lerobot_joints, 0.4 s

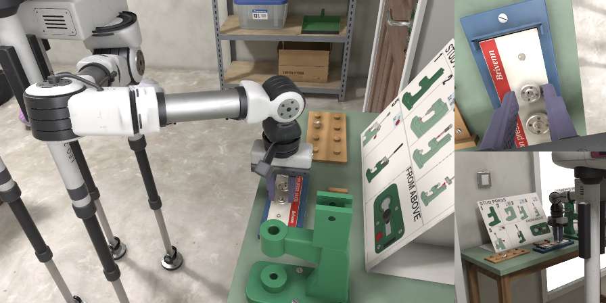R joints 78 103 -92 109 -78 83 -63, 676 -187 43, 1 1 -100, -100 -5 -1, 28. Torso joints 560. Camera 776 -755 596, -27 75 -60, 95 29 -8
{"j1.pos": 78.2, "j2.pos": 103.0, "j3.pos": -92.4, "j4.pos": 109.0, "j5.pos": -78.4, "j6.pos": 83.0, "j7.pos": -62.9, "grip.pos": 25, "t1.pos": 560.2}

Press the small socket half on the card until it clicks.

{"j1.pos": 78.2, "j2.pos": 103.2, "j3.pos": -92.1, "j4.pos": 108.9, "j5.pos": -78.1, "j6.pos": 83.3, "j7.pos": -62.9, "grip.pos": 0, "t1.pos": 560.2}
